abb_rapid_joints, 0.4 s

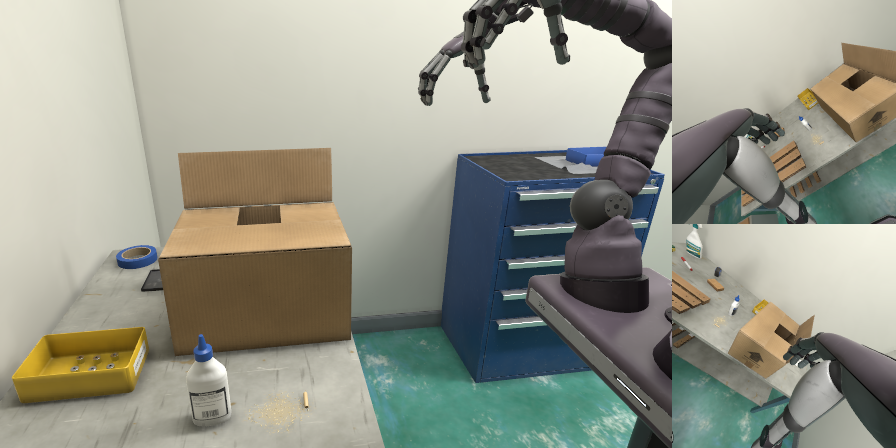R joints 7 -32 11 107 -14 69 -2, 343 -349 496, 0 0 -100, 100 0 0, 114, tips 15 -24 137, 21 109 141, 4 109 141, -13 110 136, -28 111 118. L joints -53 5 9 83 -42 89 55, 414 6 593, 0 0 -100, -100 0 0, 114, tips 15 24 137, 21 -109 141, 4 -109 141, -13 -110 136, -28 -111 118. Torso joints 559. Camera 753 611 612, -13 -92 -38, -99 14 0
T_ROB_R: MoveAbsJ [6.9,-32.3,10.9,106.6,-13.7,68.6,-1.6], vmax, fine, tool0;
T_ROB_R: g_MoveTo 114.2;
T_ROB_R: Set_thumb [15.1,-24.4,137.4];
T_ROB_R: Set_index [21.1,109.2,140.6];
T_ROB_R: Set_middle [3.9,109.5,140.5];
T_ROB_R: Set_ring [-12.6,110.0,135.9];
T_ROB_R: Set_little [-28.1,111.1,118.2];
T_ROB_L: MoveAbsJ [-53.1,5.2,9.0,82.6,-42.1,89.4,54.6], vmax, fine, tool0;
T_ROB_L: g_MoveTo 114.2;
T_ROB_L: Set_thumb [15.0,24.4,137.4];
T_ROB_L: Set_index [21.1,-109.2,140.6];
T_ROB_L: Set_middle [4.0,-109.3,140.5];
T_ROB_L: Set_ring [-12.6,-110.0,135.9];
T_ROB_L: Set_little [-28.1,-111.1,118.1];
Set_torso [559.0];

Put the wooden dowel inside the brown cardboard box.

T_ROB_R: MoveAbsJ [6.8,-32.7,10.6,108.0,-13.7,67.6,-1.7], vmax, fine, tool0;
T_ROB_L: MoveAbsJ [-52.1,4.5,9.8,84.5,-42.1,88.4,55.3], vmax, fine, tool0;
Set_torso [582.5];
